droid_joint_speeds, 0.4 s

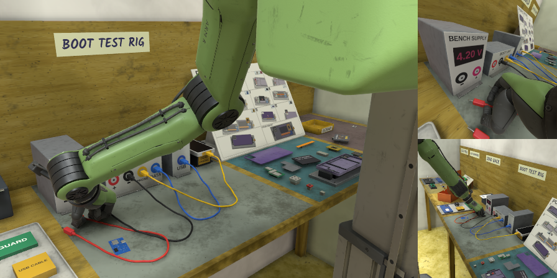R joints -16 39 85 -86 151, 263 -553 -4, 26 -28 -93, -74 -68 0, 3, tips 17 34 106, 18 61 108, 7 43 72, -10 40 64. Torso joints 810. Base. Camera 268 191 426, -36 -88 -32, -93 38 0

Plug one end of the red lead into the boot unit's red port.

[0.02, -0.01, -0.04, 0.03, -0.01, 0.96, 0.000, 0.000, 0.000, 0.000, 0.000, 0.000, 0.000, 0.000, 0.000, 0.000, 0.000, 0.000, 0.000, 0.000, 0.000, 0.000]
